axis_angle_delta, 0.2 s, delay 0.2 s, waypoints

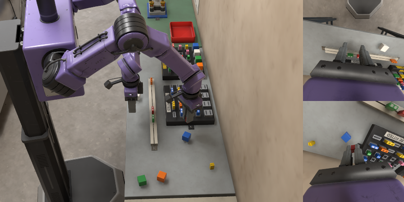R 511 -249 964, -1 -1 -100, -34 94 -1, 13. L 307 -139 967, 0 0 -100, 19 98 0, 39. Base. Camera 176 -1152 1987, 15 70 -70, 98 -21 -1

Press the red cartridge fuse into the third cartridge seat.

right position: 3.3 10.5 -0.3; rotation: 0.03 -0.03 -1.00 19.7; gripper: 0.0
left position: 0.0 0.0 0.0; rotation: 0.03 0.29 0.96 0.5
base: 0.0 0.0 0.0
